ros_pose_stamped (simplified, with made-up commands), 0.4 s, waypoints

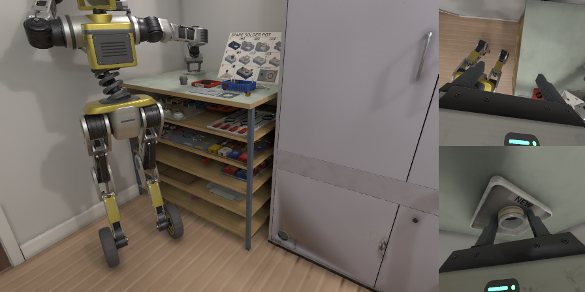R 471 -640 873, 42 -13 -90, 31 95 0, 62. L 321 -142 1166, 0 0 -100, 20 -98 0, 110. Base. Camera -1253 243 1156, 77 -48 -41, -54 -84 -3
right_pose: {position: {x: 0.4715, y: -0.6402, z: 0.8725}, orientation: {x: 0.152, y: 0.962, z: -0.033, w: 0.223}}
right_gripper: {position: 0.0624}
left_pose: {position: {x: 0.3207, y: -0.1417, z: 1.1660}, orientation: {x: 0.995, y: 0.099, z: -0.001, w: 0.001}}
left_gripper: {position: 0.1100}
base: {forward: 0.0000, left: 0.0000, turn_left: 0.000}

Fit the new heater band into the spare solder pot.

right_pose: {position: {x: 0.4716, y: -0.6412, z: 0.8795}, orientation: {x: 0.157, y: 0.961, z: -0.035, w: 0.224}}
right_gripper: {position: 0.0428}
left_pose: {position: {x: 0.3208, y: -0.1410, z: 1.1659}, orientation: {x: 0.995, y: 0.096, z: 0.000, w: 0.002}}
base: {forward: -0.0007, left: 0.0000, turn_left: 0.000}
